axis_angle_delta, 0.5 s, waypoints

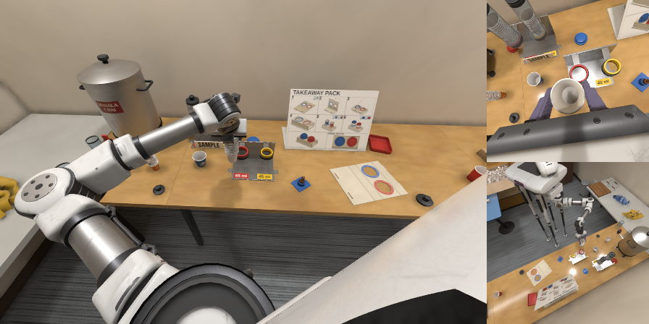R 725 -228 264, 48 -25 -84, -47 -88 0, 53. Base. Camera 240 -35 707, 60 -30 -74, -45 -89 0

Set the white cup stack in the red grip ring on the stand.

position: 3.6 -5.2 -0.5; rotation: -0.07 -0.09 -0.99 0.8; gripper: 5.0
base: 0.0 0.0 0.0
